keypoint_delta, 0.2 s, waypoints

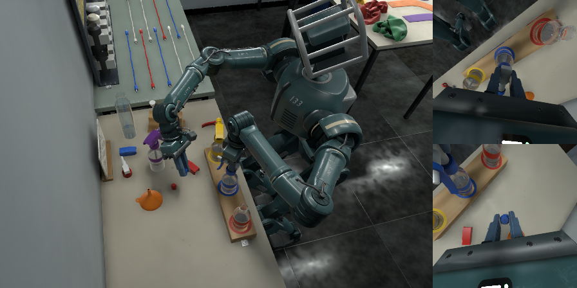R -67 913 622, 29 85 -45, -39 -32 -86, 18. L 100 902 643, -1 100 0, -53 0 -85, 20. Base. Camera 1087, 3 78 63, 100 -4 0

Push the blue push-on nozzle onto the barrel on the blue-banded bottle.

R501505512509487481538491512 L500500500510500516489500483
